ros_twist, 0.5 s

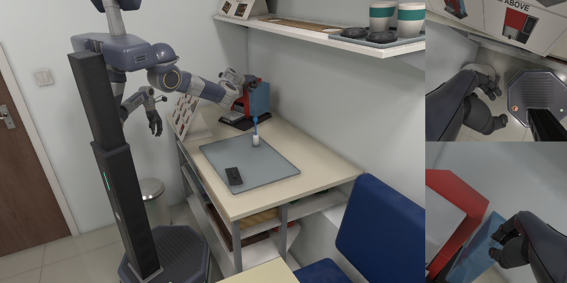R 750 -7 223, 43 3 -90, 90 5 43, 0, tips 14 39 124, 22 52 125, 1 51 124, -10 40 62, -21 39 56. L 222 245 68, -51 -44 -74, -64 -38 67, 34, tips 15 -22 124, 24 -71 125, 7 -71 125, -10 -40 66, -22 -39 59. Base. Camera -466 -1177 827, 53 70 -48, 76 -64 -9

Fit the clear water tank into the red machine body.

right_twist: {linear: {x: 0.002, y: 0.001, z: 0.000}, angular: {x: 0.00, y: 0.00, z: 0.00}}
right_gripper: {position: 0.000}
right_thumb: {thumb_x: 0.000, thumb_y: 0.000, thumb_z: 0.000}
right_index: {index_x: 0.000, index_y: 0.000, index_z: 0.000}
right_middle: {middle_x: 0.000, middle_y: 0.000, middle_z: 0.000}
right_ring: {ring_x: 0.000, ring_y: 0.000, ring_z: 0.000}
right_little: {little_x: 0.000, little_y: 0.000, little_z: 0.000}
left_twist: {linear: {x: 0.000, y: 0.001, z: 0.000}, angular: {x: 0.00, y: 0.00, z: 0.00}}
left_gripper: {position: 0.034}
left_thumb: {thumb_x: 0.000, thumb_y: 0.000, thumb_z: 0.000}
left_index: {index_x: 0.000, index_y: 0.000, index_z: 0.000}
left_middle: {middle_x: 0.000, middle_y: 0.000, middle_z: 0.000}
left_ring: {ring_x: 0.000, ring_y: 0.000, ring_z: 0.000}
left_little: {little_x: 0.000, little_y: 0.000, little_z: 0.000}
cmd_vel: {linear: {x: 0.000, y: 0.000}, angular: {z: 0.000}}
